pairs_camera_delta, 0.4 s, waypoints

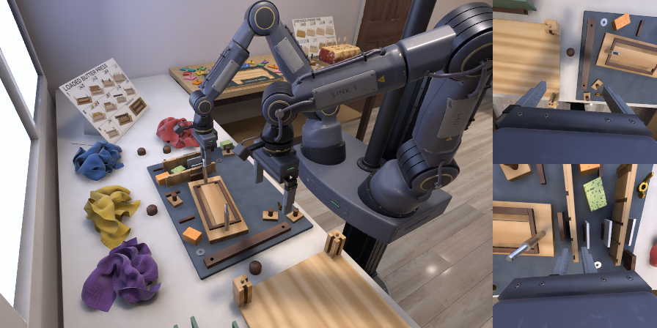R -149 -17 1061, -1 81 58, -50 -51 70, 24. L 60 67 673, -2 81 58, -48 -52 71, 110. Base. Camera 1486, 2 -81 -58

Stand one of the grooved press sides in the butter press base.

R: position x=-1 y=+27 z=+18 rotation rx=+0.0 ry=+0.0 rz=-0.1 grip=-24 | L: position x=+0 y=+0 z=+0 rotation rx=+0.0 ry=+0.0 rz=+0.0 | base forward=+0 left=+0 turn_left=+0.0
